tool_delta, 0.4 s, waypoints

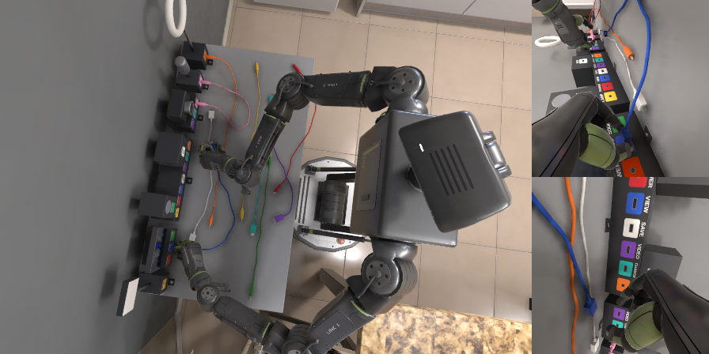R -189 1075 258, -19 58 79, -97 0 -24, 20, tips 15 23 124, 15 71 125, 7 44 74, -10 40 66, -21 39 59. L -290 1084 -95, -78 60 14, -16 3 -99, 6, tips 17 -32 124, 15 -61 126, 7 -45 63, -10 -43 56, -21 -42 51. Base. Camera 1131, 0 99 14, 100 -1 0

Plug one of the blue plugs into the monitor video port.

R509500506500501500500t500500500i500500500m500500500r500500499l500500500 L498500501499500500494t501479492i504523491m500500500r500500500l500500500 B500500500
